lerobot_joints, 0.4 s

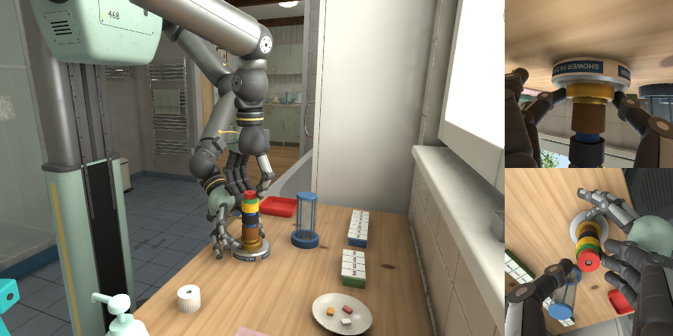R joints 77 21 -102 85 -72 -10 -4, 519 -89 161, 0 0 -100, -93 37 0, 39, tips 0 -29 145, 23 27 147, 0 27 146, -23 27 147. L joints 43 12 -113 77 25 -46 -17, 511 -88 35, 70 -34 -63, 43 90 0, 52, tips 0 37 144, 23 -78 144, 0 -33 146, -23 -78 145. Torso joints 901. Base. Camera 773 -702 385, -36 90 -25, 93 38 0
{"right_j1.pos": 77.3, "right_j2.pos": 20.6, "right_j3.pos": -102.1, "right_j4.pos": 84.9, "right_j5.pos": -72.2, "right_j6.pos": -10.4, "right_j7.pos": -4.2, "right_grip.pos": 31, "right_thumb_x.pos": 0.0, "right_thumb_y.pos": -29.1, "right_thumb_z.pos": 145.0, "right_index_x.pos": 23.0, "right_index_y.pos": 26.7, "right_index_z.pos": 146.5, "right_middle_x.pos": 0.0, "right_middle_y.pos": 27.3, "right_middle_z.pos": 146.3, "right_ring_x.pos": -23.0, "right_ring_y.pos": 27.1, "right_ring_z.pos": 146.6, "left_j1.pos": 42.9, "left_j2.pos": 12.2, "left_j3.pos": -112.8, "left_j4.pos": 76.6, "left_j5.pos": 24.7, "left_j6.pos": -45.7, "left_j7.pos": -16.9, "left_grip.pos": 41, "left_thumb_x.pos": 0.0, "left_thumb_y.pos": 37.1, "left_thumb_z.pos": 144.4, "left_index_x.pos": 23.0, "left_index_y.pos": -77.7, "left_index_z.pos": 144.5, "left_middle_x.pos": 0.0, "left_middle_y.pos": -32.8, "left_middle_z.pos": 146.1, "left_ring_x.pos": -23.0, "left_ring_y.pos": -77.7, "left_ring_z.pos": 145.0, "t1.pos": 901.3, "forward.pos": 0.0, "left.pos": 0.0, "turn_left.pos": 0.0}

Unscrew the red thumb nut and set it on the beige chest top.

{"right_j1.pos": 76.5, "right_j2.pos": 20.8, "right_j3.pos": -100.9, "right_j4.pos": 84.8, "right_j5.pos": -72.9, "right_j6.pos": -11.3, "right_j7.pos": 46.2, "right_grip.pos": 31, "right_thumb_x.pos": 0.0, "right_thumb_y.pos": -29.1, "right_thumb_z.pos": 144.9, "right_index_x.pos": 23.0, "right_index_y.pos": 26.5, "right_index_z.pos": 146.6, "right_middle_x.pos": 0.0, "right_middle_y.pos": 27.9, "right_middle_z.pos": 146.4, "right_ring_x.pos": -23.0, "right_ring_y.pos": 27.2, "right_ring_z.pos": 146.5, "left_j1.pos": 42.7, "left_j2.pos": 12.1, "left_j3.pos": -112.9, "left_j4.pos": 76.1, "left_j5.pos": 24.4, "left_j6.pos": -45.5, "left_j7.pos": -16.7, "left_grip.pos": 30, "left_thumb_x.pos": 0.0, "left_thumb_y.pos": 5.1, "left_thumb_z.pos": 134.5, "left_index_x.pos": 23.0, "left_index_y.pos": -77.8, "left_index_z.pos": 144.4, "left_middle_x.pos": 0.0, "left_middle_y.pos": 13.3, "left_middle_z.pos": 125.1, "left_ring_x.pos": -23.0, "left_ring_y.pos": -77.8, "left_ring_z.pos": 144.9, "t1.pos": 901.5, "forward.pos": 0.1, "left.pos": 0.1, "turn_left.pos": 0.0}
